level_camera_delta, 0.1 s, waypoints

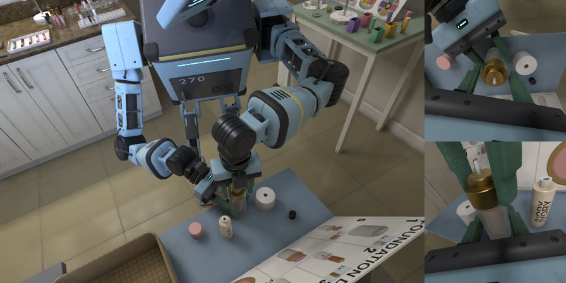R 6 662 366, 78 29 -56, -58 -1 -81, 46. L 2 600 369, 0 100 -1, 98 0 18, 55. Base. Camera 708, -8 74 67, 99 11 0

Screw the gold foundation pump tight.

R500500500500499500490 L500500500500442501500 B500500500
